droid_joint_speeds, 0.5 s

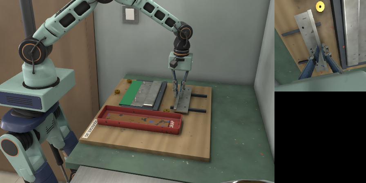R joints -14 46 10 80 -9 55 -66, 580 204 55, 0 1 -100, -100 -3 0, 11. Torso joints 414. Base. Camera 715 -981 644, -24 86 -44, 96 26 0

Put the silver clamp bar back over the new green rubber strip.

[0.01, -0.07, 0.01, 0.02, 0.01, 0.06, 0.00, 1.00, 0.000, 0.000, 0.000, 0.000]
